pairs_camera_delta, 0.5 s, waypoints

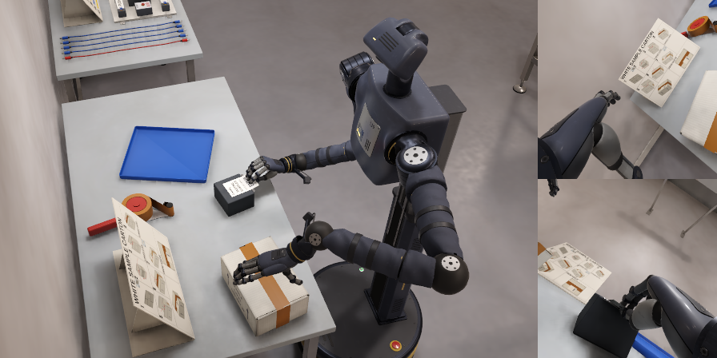R -63 7 2195, -81 59 -2, -34 -50 -80, 0, tips 16 45 123, 23 55 125, 5 56 125, -12 55 122, -28 53 110. L -4 276 1562, -13 81 58, 99 12 6, 96, tips 15 36 106, 21 -130 107, 4 -130 108, -12 -131 104, -30 -124 85. Base. Camera 1648, 2 -70 -71

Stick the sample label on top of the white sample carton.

R: position x=+23 y=-19 z=-2 rotation rx=-0.1 ry=+0.5 rz=-0.5 thumb thumb_x=+4 thumb_y=+31 thumb_z=-19 index index_x=-4 index_y=-21 index_z=-11 middle middle_x=+0 middle_y=-10 middle_z=-5 ring ring_x=+1 ring_y=-6 ring_z=-2 little little_x=+0 little_y=+0 little_z=+0 | L: position x=+0 y=-1 z=+0 thumb thumb_x=+0 thumb_y=+0 thumb_z=+0 index index_x=+0 index_y=+0 index_z=+0 middle middle_x=+0 middle_y=+0 middle_z=+0 ring ring_x=+0 ring_y=+0 ring_z=+0 little little_x=+0 little_y=+0 little_z=-1
